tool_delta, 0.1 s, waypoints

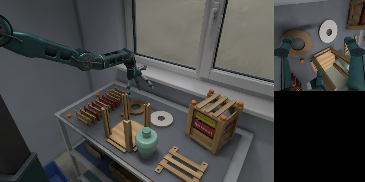R 0 598 952, 31 89 -32, 6 -36 -93, 148, tips 0 -84 153, 73 42 153, -73 42 153. Base. Camera 775, -2 53 85, 100 4 0

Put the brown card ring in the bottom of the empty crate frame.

R485486505510485529500t500500500i500500500m500500500 B500500500
